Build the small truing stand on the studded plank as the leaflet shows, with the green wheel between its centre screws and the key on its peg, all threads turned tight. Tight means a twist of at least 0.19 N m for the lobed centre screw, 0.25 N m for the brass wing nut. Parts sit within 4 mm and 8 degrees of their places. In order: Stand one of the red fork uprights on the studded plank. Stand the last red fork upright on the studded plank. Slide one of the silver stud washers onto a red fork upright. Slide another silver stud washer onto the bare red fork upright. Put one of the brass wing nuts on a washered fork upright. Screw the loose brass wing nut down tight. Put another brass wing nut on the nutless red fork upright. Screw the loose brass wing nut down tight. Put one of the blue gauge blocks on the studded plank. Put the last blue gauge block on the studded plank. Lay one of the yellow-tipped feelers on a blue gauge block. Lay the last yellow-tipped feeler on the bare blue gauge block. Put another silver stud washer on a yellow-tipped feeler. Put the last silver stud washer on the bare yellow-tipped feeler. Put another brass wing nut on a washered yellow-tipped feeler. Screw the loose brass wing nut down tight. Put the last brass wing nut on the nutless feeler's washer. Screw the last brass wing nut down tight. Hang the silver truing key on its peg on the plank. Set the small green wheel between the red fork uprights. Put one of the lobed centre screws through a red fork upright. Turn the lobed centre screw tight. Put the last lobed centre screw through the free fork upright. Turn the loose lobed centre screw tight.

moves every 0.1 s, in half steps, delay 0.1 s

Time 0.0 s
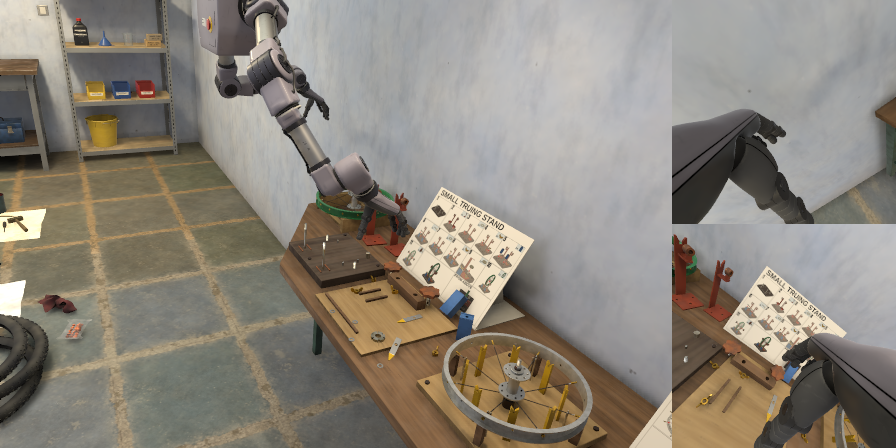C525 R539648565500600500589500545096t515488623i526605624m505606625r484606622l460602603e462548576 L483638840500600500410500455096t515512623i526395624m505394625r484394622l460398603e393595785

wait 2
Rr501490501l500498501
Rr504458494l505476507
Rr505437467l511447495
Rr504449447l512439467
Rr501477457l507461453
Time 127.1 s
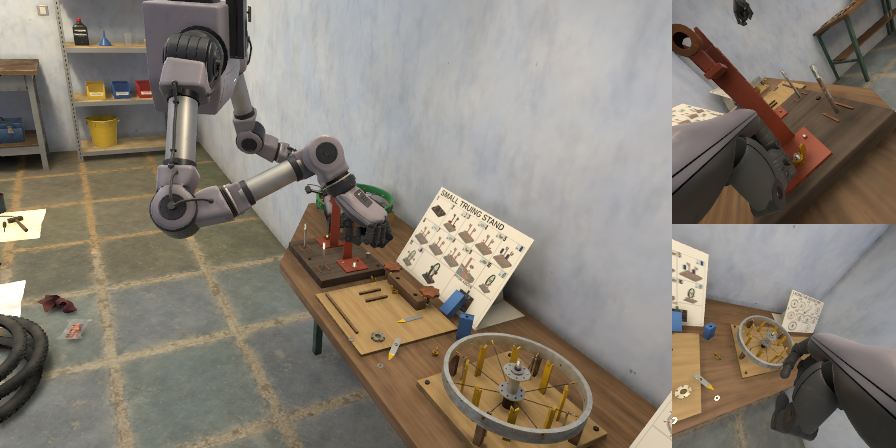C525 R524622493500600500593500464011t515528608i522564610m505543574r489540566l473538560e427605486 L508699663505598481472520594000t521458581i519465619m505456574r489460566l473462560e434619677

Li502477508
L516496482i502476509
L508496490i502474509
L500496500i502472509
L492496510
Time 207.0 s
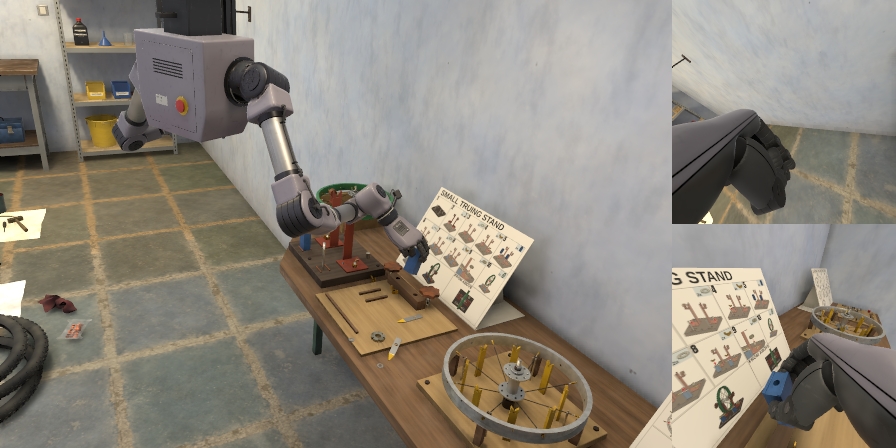C525 R571674588536589529564499424030t515524624i523570625m505569625r488543555l472540551e486622530 L392642757500600500473500404000t521456581i520453625m505456574r489460566l473462560e328625682

hold
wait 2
R497500499
hold
hold
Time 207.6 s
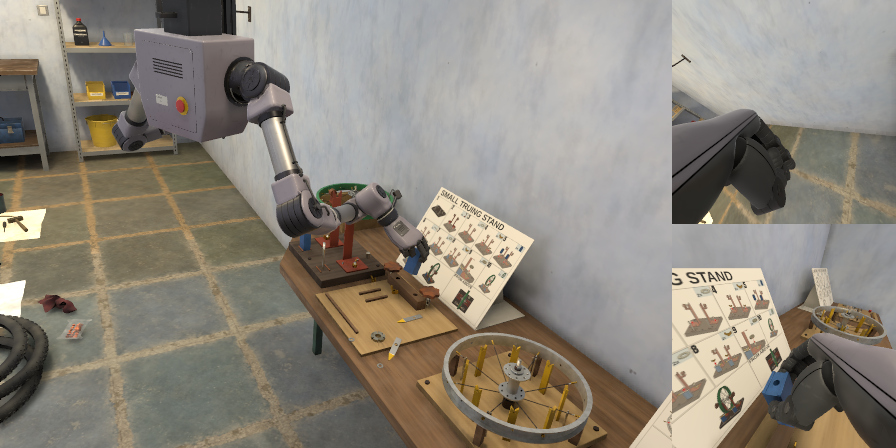C525 R571674587536589529565499424030t515524624i523570625m505569625r488543555l472540551e486622530 L392642757500600500473500404000t521456581i520453625m505456574r489460566l473462560e328625682

hold
hold
B501507493
B504518481
R497502503 B508532467
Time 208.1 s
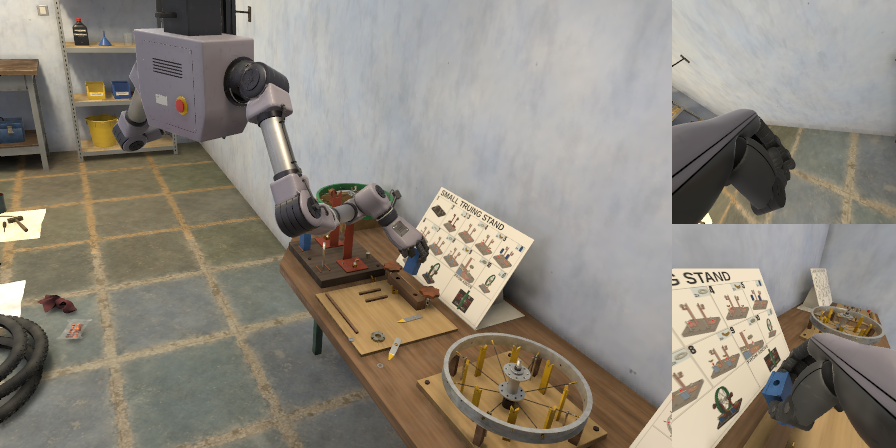C525 R570674586537589529564499423030t515524624i523570625m505569625r488543555l472540551e485622530 L393642758500600500472500404000t521456581i520453625m505456574r489460566l473462560e328625683

B512543455
Rt504524493i499487496 B515552445
B517560437
B518564433
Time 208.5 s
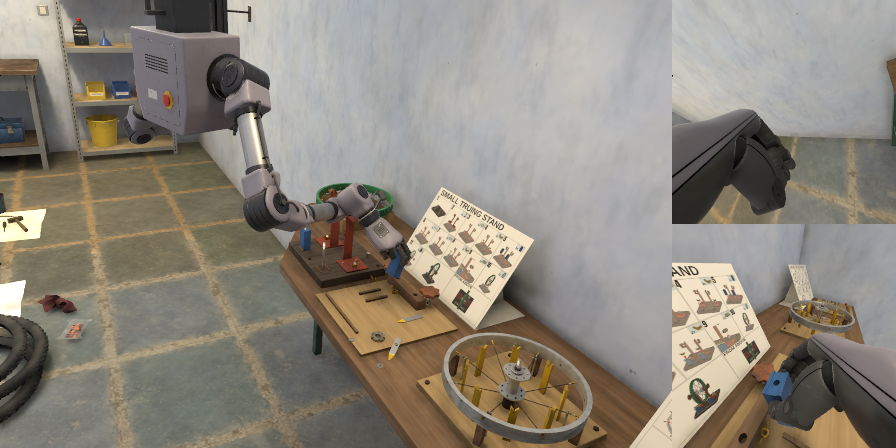C525 R552674579540589523551499414030t516524624i523570625m505569625r488543555l472540551e458622537 L404642777500600500457500410000t521456581i520453625m505456574r489460566l473462560e329625714

B519564432
B519562433
B517557438
B514550446
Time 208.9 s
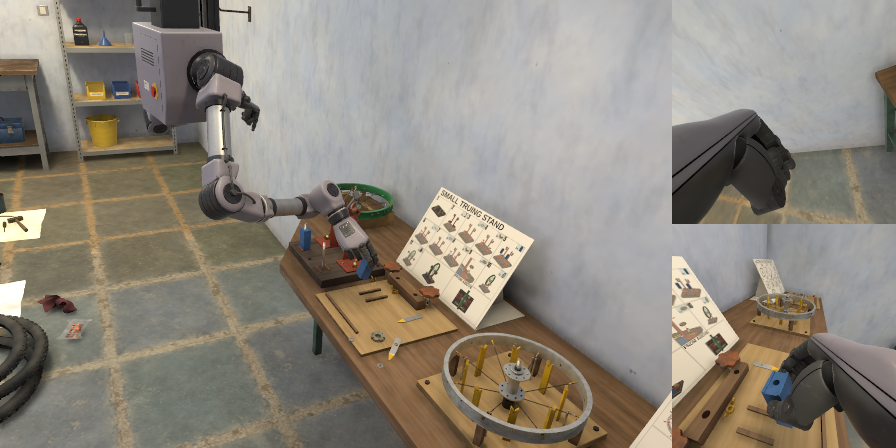C525 R532674575544589516536499407030t517524624i523569625m505569625r488543555l472540551e436622547 L419642795500600500443500418000t521456581i520453625m505456574r489460566l473462560e333625741

Rt501525493 B510539458
B507528470
B504515484
hold
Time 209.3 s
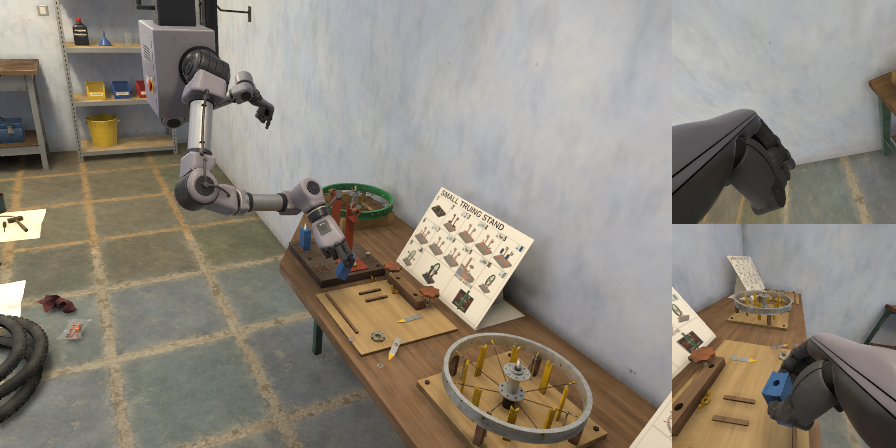C525 R518675575545589511525499403030t515524624i522569625m505569625r488543555l472540551e416622560 L431642806500600500434500425000t521456581i520453625m505456574r489460566l473462560e341625766

hold
hold
hold
hold
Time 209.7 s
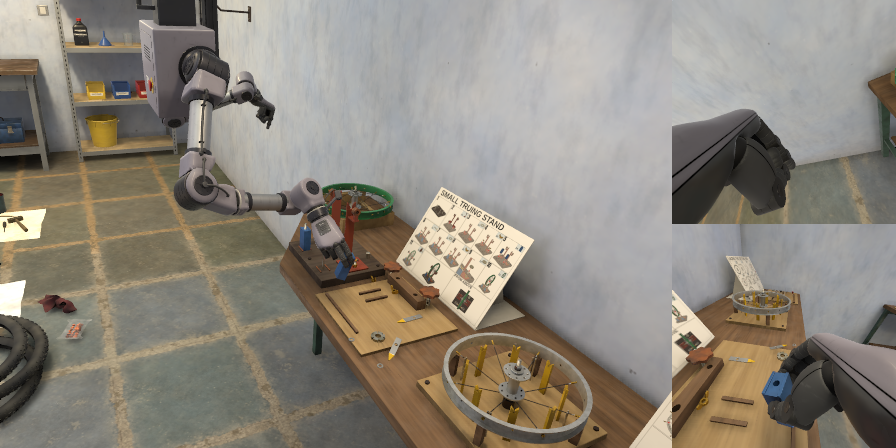C525 R518674574545589511525499403030t515524624i522569625m505569625r488543555l472540551e417622559 L431642805500600500434500425000t521456581i520453625m505456574r489460566l473462560e341625765

hold
R489492518501496493500
R477484541504492485500
R464480561506490480500
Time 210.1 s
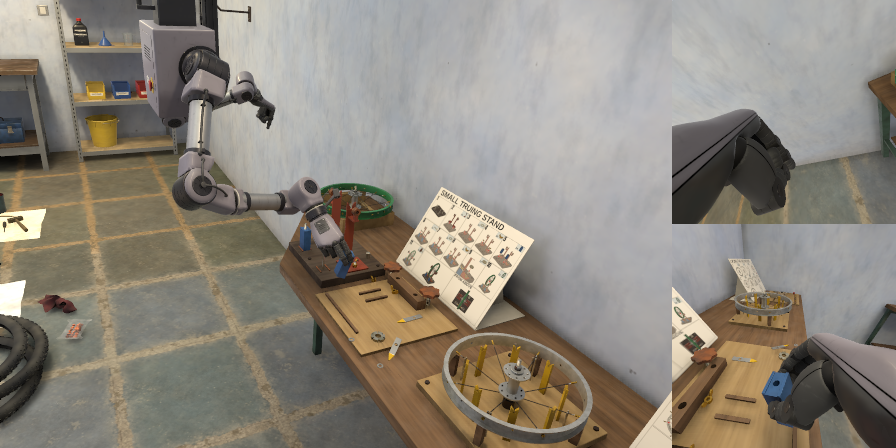C525 R516673578549586513527499404030t515524624i522569625m505569625r488543555l472540551e413623560 L431642805500600500434500425000t521456581i520453625m505456574r489460566l473462560e341625765

R460476571506488475500
R458474576508486474500
R456472577510484473500
R456472577512484473500
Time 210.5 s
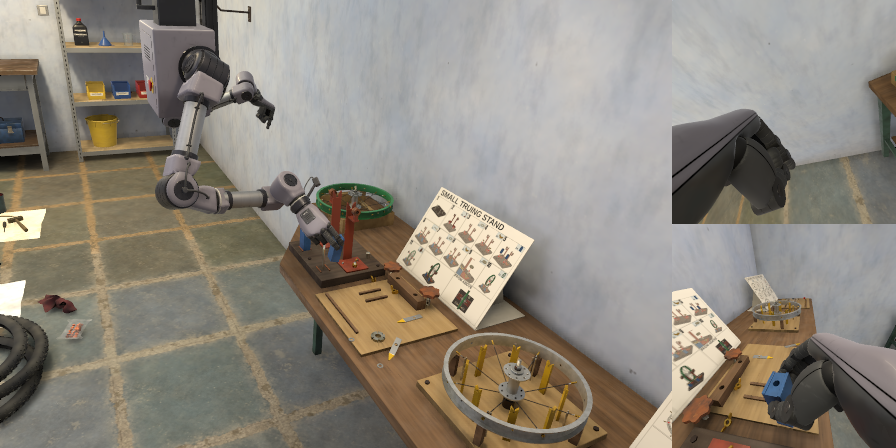C525 R509668592560577521535498406030t515524624i522569625m505569625r488543555l472540551e402627567 L431642805500600500434500425000t521456581i520453625m505456574r489460566l473462560e341625765

R459474574510486473500
R466478564509488476500
R472484550509490481500
R483498530
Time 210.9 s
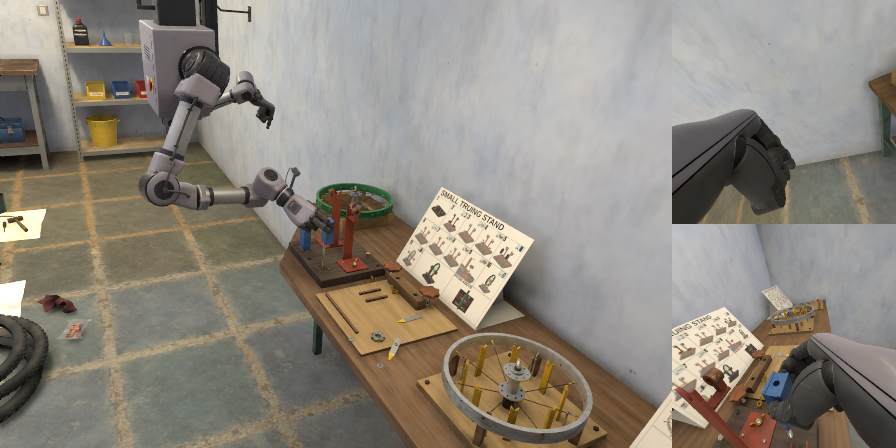C525 R502662606570564530542497409030t515524624i522569625m505569625r488543555l472540551e386630579 L431642805500600500434500425000t521456581i520453625m505456574r489460566l473462560e341625765

R494512511503496497500
R501512502
R502504499502498499500
hold
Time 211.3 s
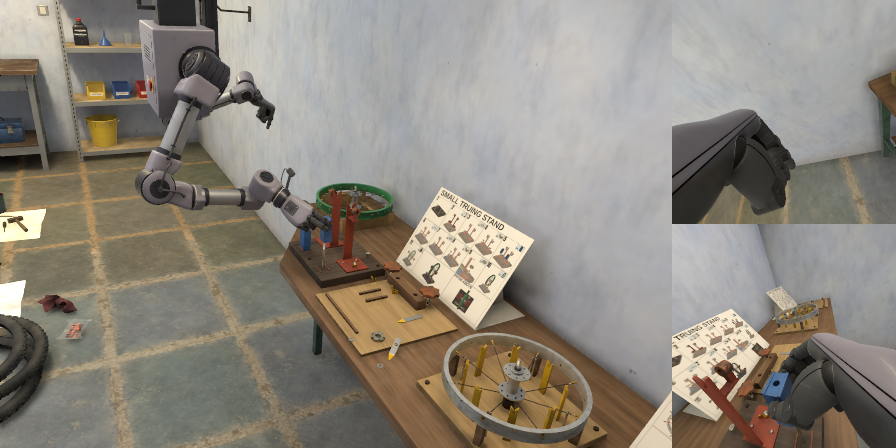C525 R501663609571561534544497410030t515524624i522569625m505569625r488543555l472540551e382630582 L431642805500600500434500425000t521456581i520453625m505456574r489460566l473462560e341625765

hold
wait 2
R501500497
hold
hold
